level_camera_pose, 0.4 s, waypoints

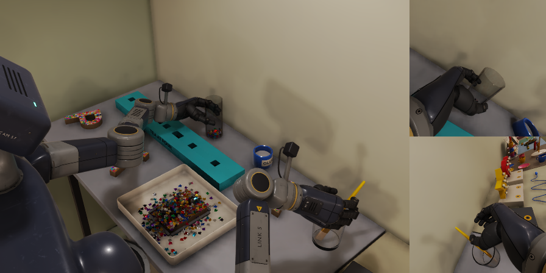R 296 743 761, 61 47 64, 71 4 -71, 32, tips 15 23 124, 21 71 125, 4 70 125, -12 71 122, -28 73 109. L 10 852 1262, 89 37 -25, -27 0 -96, 51, tips 15 -13 125, 24 -78 125, 7 -80 125, -10 -43 56, -22 -42 51. Base. Camera 926, -1 59 80, 100 2 0
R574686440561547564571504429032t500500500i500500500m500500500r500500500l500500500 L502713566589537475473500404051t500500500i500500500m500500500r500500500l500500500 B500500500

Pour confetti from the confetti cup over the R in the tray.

R574686440561547564571504429033m500499500 L502713566589538475473500404057t500504500i500496500m500496500
